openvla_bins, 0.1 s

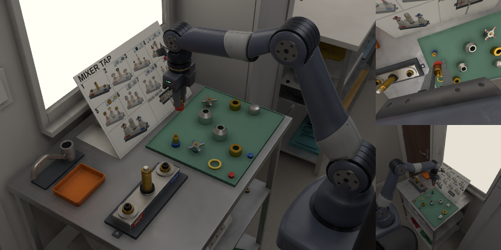R -25 -74 1436, 0 75 66, 52 -56 64, 19. Base. Camera 1917, 1 -76 -65

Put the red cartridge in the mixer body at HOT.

120 139 111 128 128 128 1 128 128 128
